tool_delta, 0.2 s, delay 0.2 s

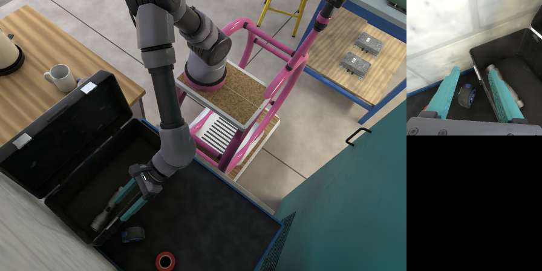R -163 853 191, -63 59 -50, -47 22 86, 50. Camera 2014, 7 89 45, 100 -8 0

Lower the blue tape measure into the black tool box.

R446460519470481508500
